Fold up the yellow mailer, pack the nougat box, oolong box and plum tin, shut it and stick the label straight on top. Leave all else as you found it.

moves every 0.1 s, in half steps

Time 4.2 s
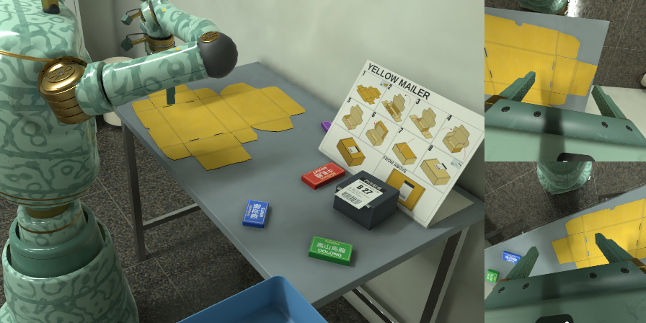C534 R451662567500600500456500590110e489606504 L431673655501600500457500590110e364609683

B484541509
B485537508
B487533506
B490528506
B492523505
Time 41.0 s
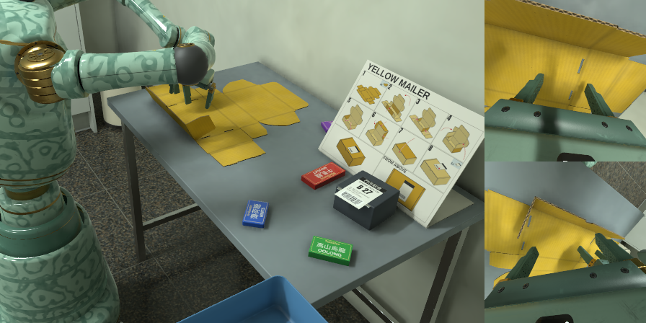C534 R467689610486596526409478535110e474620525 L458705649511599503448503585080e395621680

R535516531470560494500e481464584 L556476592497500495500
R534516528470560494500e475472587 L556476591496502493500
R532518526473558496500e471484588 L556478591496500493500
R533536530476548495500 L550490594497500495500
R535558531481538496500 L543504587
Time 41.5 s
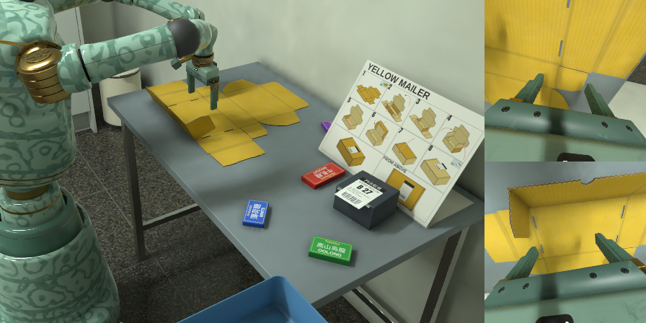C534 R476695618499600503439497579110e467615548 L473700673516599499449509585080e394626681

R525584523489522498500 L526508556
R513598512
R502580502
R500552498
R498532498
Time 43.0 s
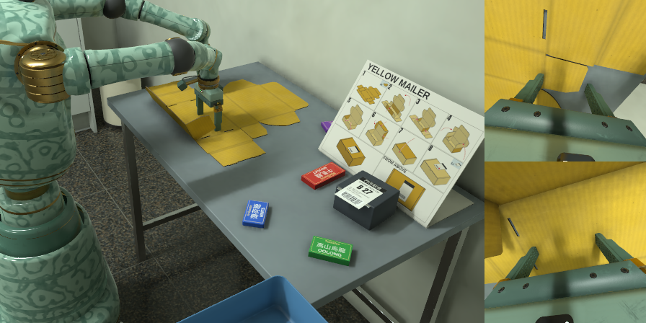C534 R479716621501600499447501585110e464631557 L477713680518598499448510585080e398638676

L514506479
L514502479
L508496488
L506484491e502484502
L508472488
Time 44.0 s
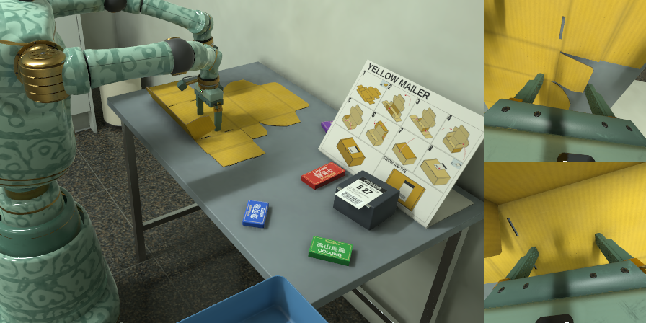C534 R480716621501600499447501585110e464631557 L480704675518598500448509585080e400632674

L477504535481504490500
L477534535479504488500
L492554512481502488500
L508540488488500492500
L514510481495500497500
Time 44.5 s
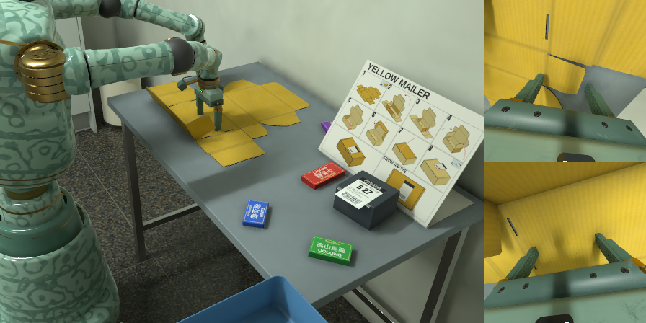C534 R480716621501600499447501585110e464631557 L477711679526595485452526584080e393639681

L516486478
L512472481
L514464479502500502500
L519466472507500505500
L520474469514498509500e534468468
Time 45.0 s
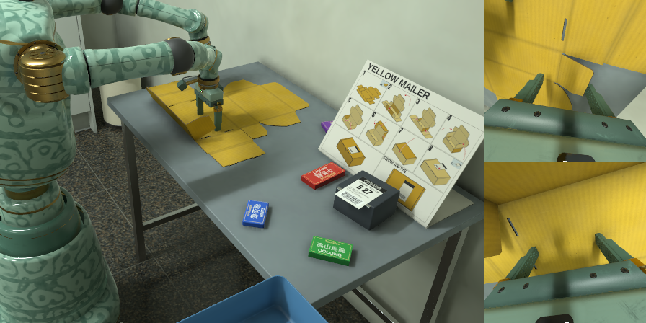C534 R479716621501600499447501585110e464631557 L480704675525596488451523584081e396635678

L519484476521498514500
L520496490524498515500
L521502502522496516500
L513502505514498509500
L507500503
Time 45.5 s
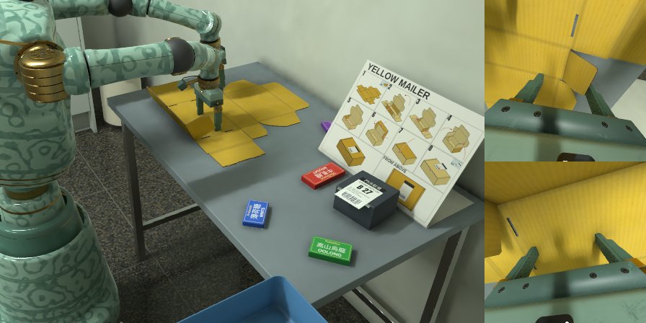C534 R479716621501600499447501585110e463631557 L484702672513599506447502585080e407632665

L502500502502500500500
hold
hold
hold
L500502502500500500460
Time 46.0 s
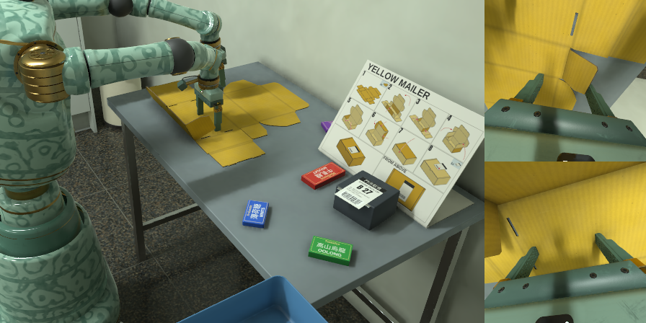C534 R479716621501600499447501585110e463631557 L484702672513599507447501585080e407632665

L500502500500500500460
L502502500500500500460
L502502500500500500460
hold
hold
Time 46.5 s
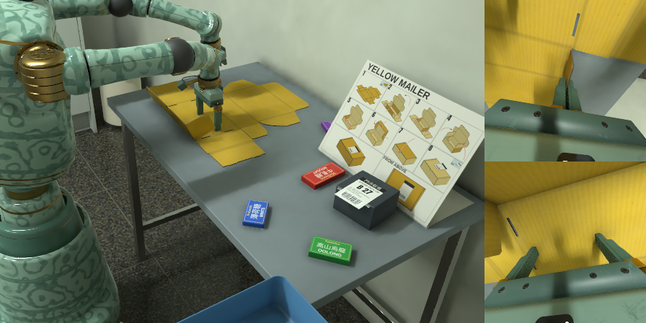C534 R479716621501600499447501585110e463631557 L485702671514599506448502585002e407632665

R500516498
hold
hold
L494494501502500502506
L485486497504500499500
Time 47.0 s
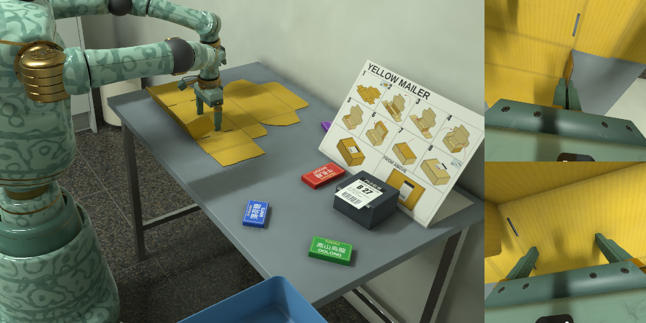C534 R479716621501600499447501585110e463631557 L484702671514599506447502585002e406632666

L473478487504500497500
L463474481502500498506
L458476474502502500506
L455482471502502500500e470456531
L452492467504502497500
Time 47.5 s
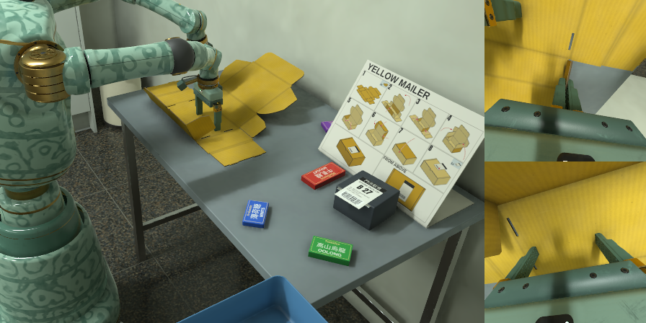C534 R479716621500600499446501584110e463631557 L476698667519598511446501584003e398622676

L450502466502502498500
L452514465500504498500
L457526468500504500506
L459538472500504500500
L466550474500502500500
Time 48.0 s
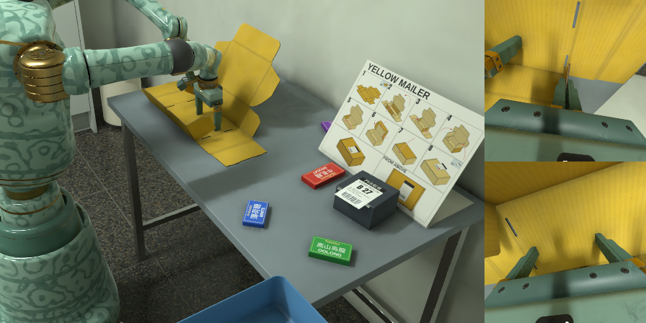C534 R479716621501600499446501584110e463631557 L464701660525596514446501584003e392617682

L478556484500502502500
L490558492
L498558498
L502552502
L503548504
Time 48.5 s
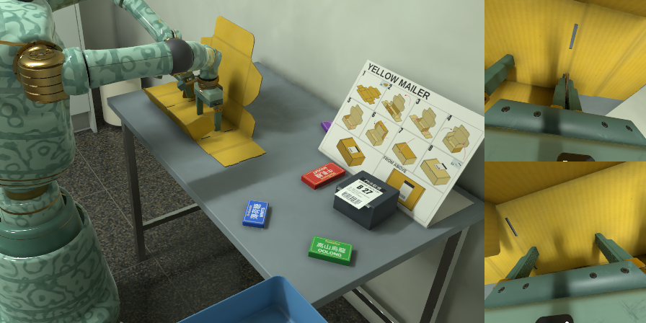C534 R479716621501600499447501585110e463632557 L461710658525596515447501585003e393622682

L505546505
L505536505
L505524505498500502500
hold
hold
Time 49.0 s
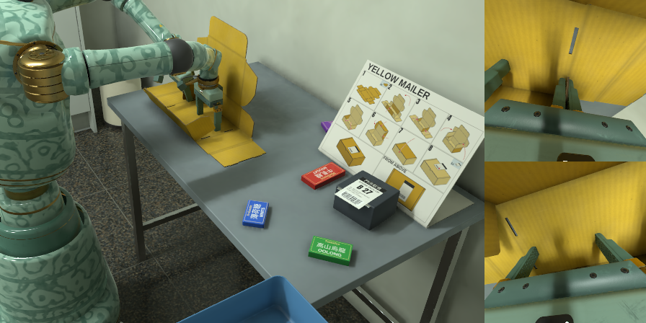C534 R479716621501600499447501585110e463632557 L461713658525596515447501585003e394625681

R512480477509496506460 L503518504498500500490
R527450452519494512460e546460407
R546448429530494516460e551468373 L500518502
R554470417535496519460
R561484412537498521460
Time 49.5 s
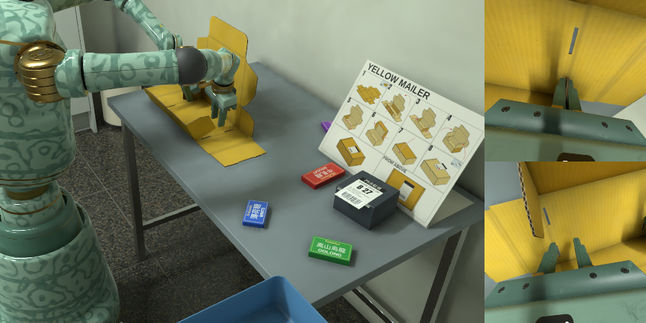C534 R489707605488597521446476580021e473627533 L462713658525596515447501585002e394625681

R564488413539500519468
R568490426548502515500
R574492442559504510500
R583494456566506505500
R586494474567506498500
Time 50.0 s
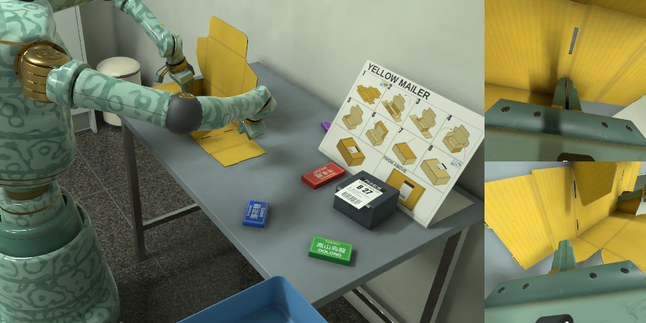C534 R508705589480573565451435558000e472642503 L462713658525596515447501585002e394625681

R591498514558508494500e482590522
R585502554545508493500e487584584
R532510585527506494500e485566585
R476510593514504497500e481548547
R451506549504504497500e483532479
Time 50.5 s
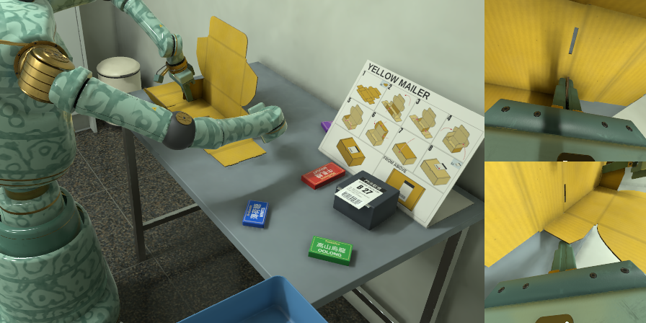C534 R516705604487552585450423539000e468660515 L462713658525596515447501585002e394625681

R445504493493504495500
R437504474475506487500
R432502486457508478500
R430500506448510474500
R435502520448510474500
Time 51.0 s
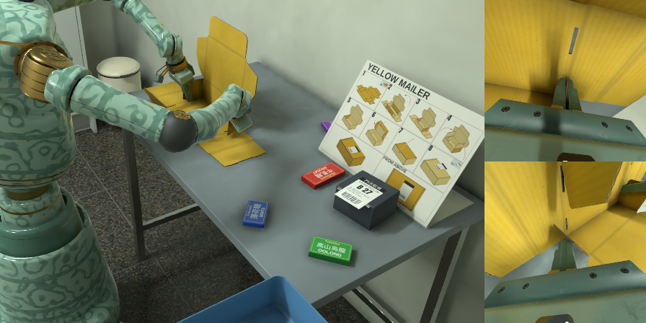C534 R500706601504577564443449564000e469651500 L462713658525596514447501585002e394625681

R447502531445510473500
R460500543443512471500
R473498555447514472500
R484498562454512475500
R502498567468508484500
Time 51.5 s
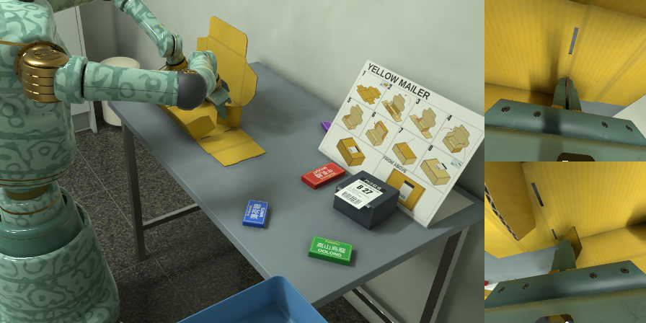C534 R492705614530592523444497583000e473639526 L462713658525596514447501585002e394625681

R514498569484504493500
R514500546
hold
hold
hold
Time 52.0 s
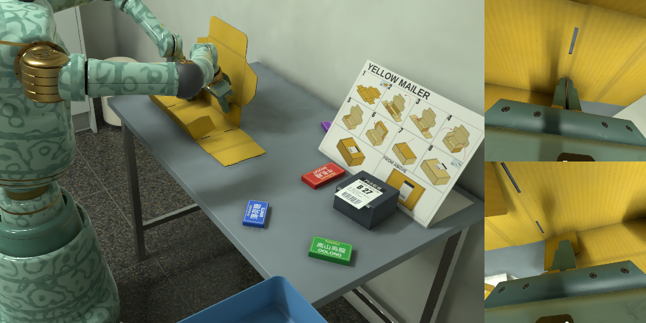C534 R494705621532593519445502583000e471638540 L462713658525596514447501585002e394625681

hold
hold
R501502504
hold
R503502504
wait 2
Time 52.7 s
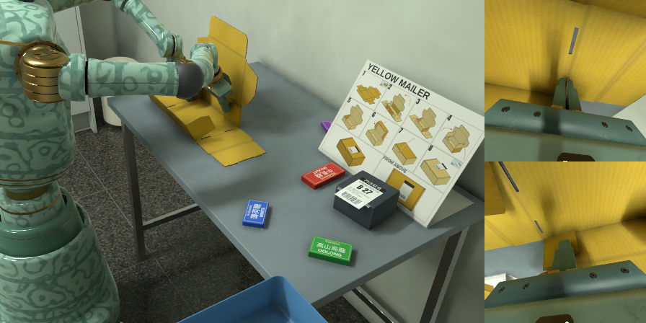C534 R494705622532593520445501583000e470639540 L462713658525596515447501585002e394625681

hold
R478464472495498517500
R459428441493498534500
R473414420503502544500
R497428409513508550500
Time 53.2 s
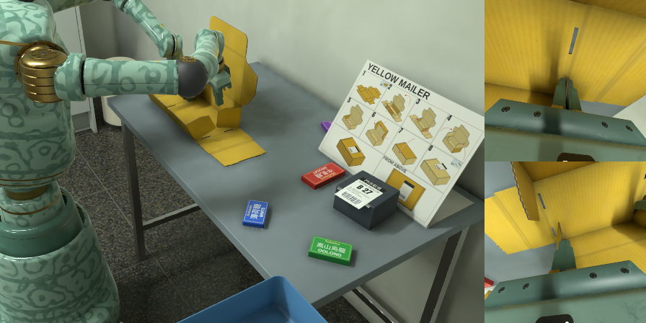C534 R489691609509598520447488584000e474632529 L462713658525596514447501585002e394625681

R513454397517522552500
R517482386516536550500
R518502382514546548500
R520508381512552547500
R522512381510554547500
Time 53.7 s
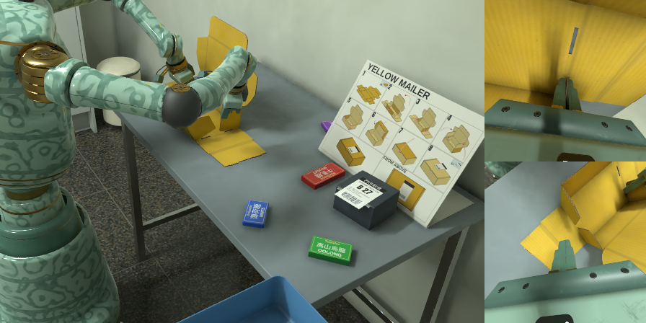C534 R493688579479590537492461592000e472634497 L462713658525596515447501585002e394625681

R525514383510554547500
R528522390508554549500
R533534401504552550500
R541554424501550553500
R546566447498546551500
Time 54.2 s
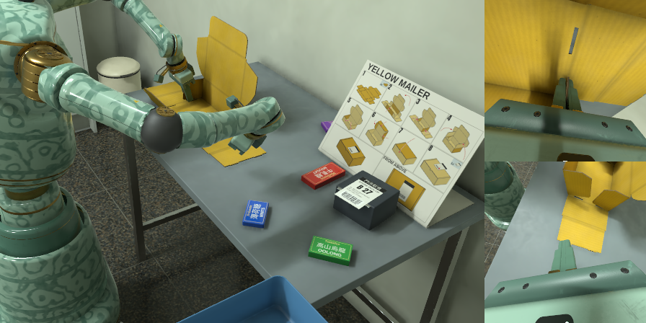C534 R502698553463574556553467578000e464639480 L462713658525596515447501585002e394625681

R529548473497528533500
R511520494499510513500
hold
hold
R500500502
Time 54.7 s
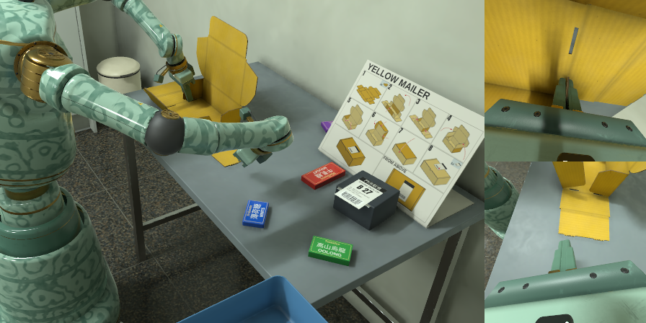C534 R504702551461571559562474574000e466643484 L462713658525596515447501585002e394625681

hold
R500502502498502500540e498508498 L500512502496500499500
R501506504497504505540e499512504 L500504502489500494500
R497510507497506505540 L498494502481500490500
R493512514497506505540 L498484502477500486500
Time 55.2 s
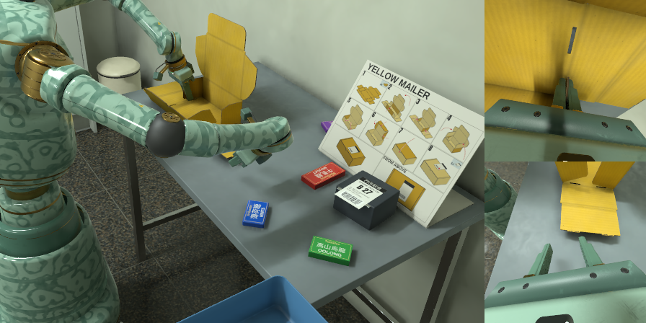C534 R504703552461571559565476572067e465644484 L462712658530595507448510585002e391625684

R481514526497506505540e499514504 L496480503477500486500
R466516550495506505529 L496480503479498486500
R456514564497506505500 L498484502485498489500
R453508567
R466506550 L500502500502500500500
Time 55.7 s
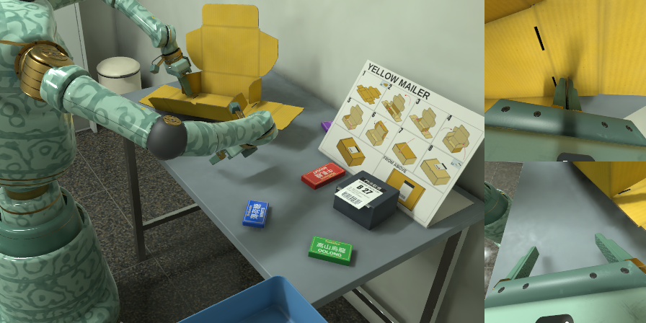C534 R495707565461571558569481570110e465647485 L461708659537593495449525582002e382626690

R483502524 L502514498511500506500
L503520495517500511500
R500500498 L504522497521500512500e542492469
L502522500520500510500
L498522500519500512500
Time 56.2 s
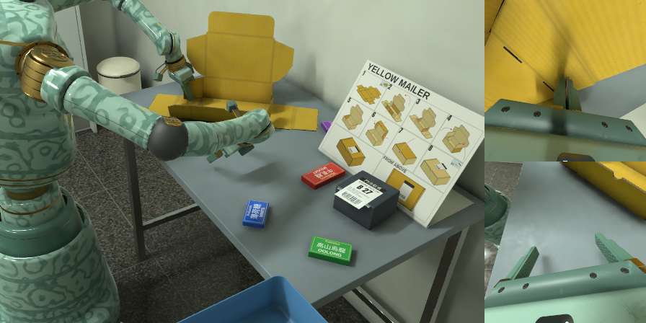C534 R493707568461571558569481570110e465648486 L462713658531595509447509584002e390625684

L494518499515500513500
L494520499509500514500
hold
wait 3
R502500500
R504500497
